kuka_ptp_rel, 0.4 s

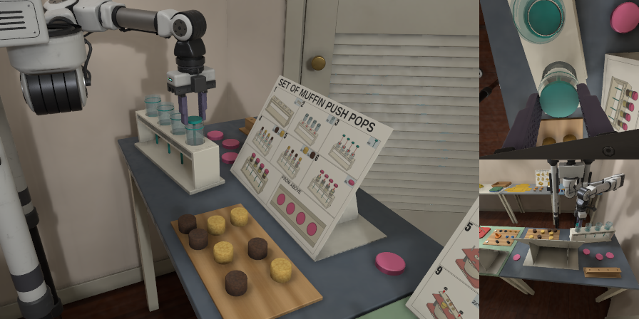R joints -82 102 79 138 74 88 27, 548 60 186, 0 0 -100, 99 11 0, 40. Torso joints 608. Base. Camera 187 -840 550, 43 78 -45, 88 -48 0

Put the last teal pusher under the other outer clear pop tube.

PTP_REL {A1 0.04, A2 -0.01, A3 0.05, A4 -0.05, A5 0.02, A6 0.00, A7 0.02}
GRIP(65.2)
